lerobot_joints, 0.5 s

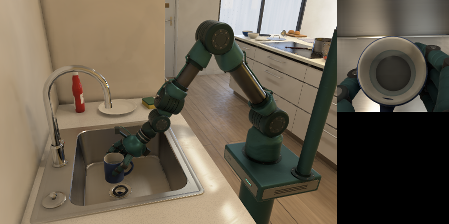R joints -2 34 119 1 -19 91, 683 15 866, 71 1 -70, 1 -100 0, 70, tips 0 -46 147, 35 34 148, 12 42 148, -12 43 148, -35 37 148. Camera 693 867 1484, -23 -88 -42, -97 25 1
{"j1.pos": -1.7, "j2.pos": 34.2, "j3.pos": 118.9, "j4.pos": 0.8, "j5.pos": -18.7, "j6.pos": 91.4, "grip.pos": 56, "thumb_x.pos": 0.0, "thumb_y.pos": -45.6, "thumb_z.pos": 147.2, "index_x.pos": 34.5, "index_y.pos": 33.7, "index_z.pos": 147.9, "middle_x.pos": 11.5, "middle_y.pos": 42.1, "middle_z.pos": 148.1, "ring_x.pos": -11.5, "ring_y.pos": 43.2, "ring_z.pos": 148.1, "little_x.pos": -34.5, "little_y.pos": 37.3, "little_z.pos": 147.8}

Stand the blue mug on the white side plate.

{"j1.pos": 2.6, "j2.pos": 24.7, "j3.pos": 116.6, "j4.pos": 0.1, "j5.pos": -6.8, "j6.pos": 90.6, "grip.pos": 44, "thumb_x.pos": 0.0, "thumb_y.pos": -19.3, "thumb_z.pos": 144.7, "index_x.pos": 34.5, "index_y.pos": 21.3, "index_z.pos": 145.7, "middle_x.pos": 11.5, "middle_y.pos": 28.8, "middle_z.pos": 146.8, "ring_x.pos": -11.5, "ring_y.pos": 29.7, "ring_z.pos": 146.9, "little_x.pos": -34.5, "little_y.pos": 24.4, "little_z.pos": 145.9}
